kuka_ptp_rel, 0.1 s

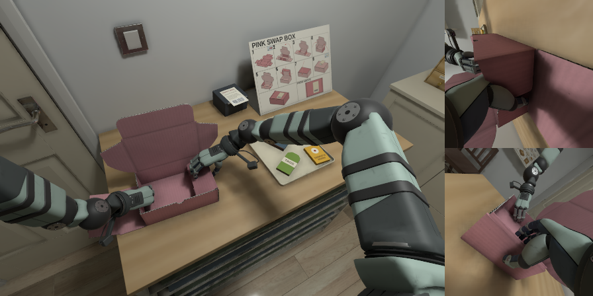R joints 103 25 34 78 -18 -41 -93, 525 -64 56, -1 29 -96, -4 96 29, 46, tips 12 10 104, 17 68 105, 4 69 105, -11 69 102. L joints 116 8 -2 111 -37 25 -117, 518 136 16, 65 13 -75, -8 99 11, 0, tips 10 -31 105, 17 -43 104, 3 -42 105, -10 -41 101. Torso joints 765. Base. Head -14 49. Camera 127 -21 636, 64 -16 -75, -25 -97 0

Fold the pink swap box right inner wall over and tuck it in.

R: PTP_REL {A1 0.99, A2 -2.50, A3 -1.40, A4 -0.38, A5 1.90, A6 0.39, A7 0.02}
R: GRIP(45.8)
R: SET_middle({middle_x -1.3, middle_y -0.1, middle_z -0.2})
